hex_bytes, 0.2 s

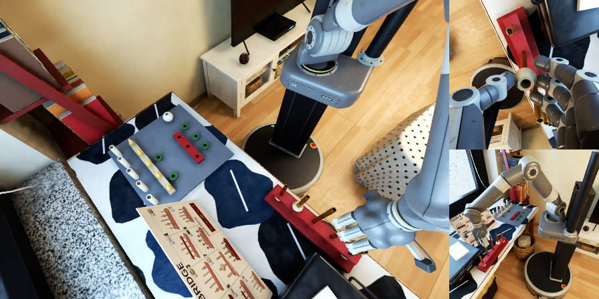R 329 604 89, 0 100 0, -94 0 -34, 30, tips 0 -26 176, 30 22 177, 0 28 179, -30 20 177. Base. Camera 831, -4 87 50, 100 4 0

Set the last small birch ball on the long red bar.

8048008F1800800800E64800800800800800800800800800800800800800800800
